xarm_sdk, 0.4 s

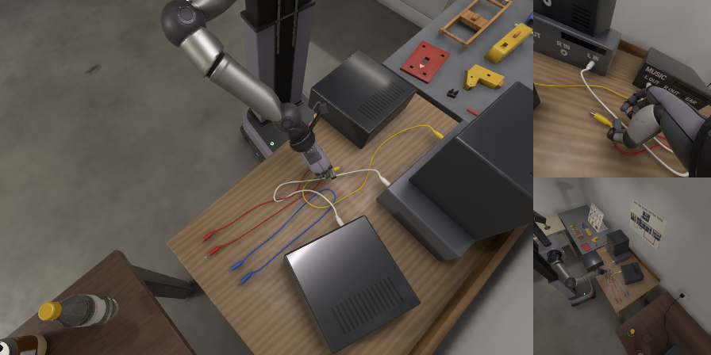R 492 -248 822, 10 43 -90, 98 -19 2, 9, tips 14 24 90, 14 55 92, 6 37 62, -9 34 56. Base. Camera 697 -574 1560, -34 21 -92, 55 83 -2
arm.set_servo_cartesian([491.8, -248.0, 821.9, 178.9, -26.0, 79.5])
arm.set_gripper_position(98)
arm.move_thumb(14.5, 24.0, 90.4)
arm.move_index(14.5, 54.9, 91.6)
arm.move_middle(5.6, 36.9, 62.2)
arm.move_ring(-8.7, 34.1, 55.5)
base.move(0.0, 0.0, 0.0)

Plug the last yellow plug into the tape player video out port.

arm.set_servo_cartesian([494.7, -228.7, 785.1, 178.9, -26.1, 80.4])
arm.set_gripper_position(99)
arm.move_thumb(13.9, 24.0, 90.4)
arm.move_index(14.4, 54.8, 91.6)
arm.move_middle(5.6, 36.8, 61.6)
arm.move_ring(-8.7, 34.3, 55.1)
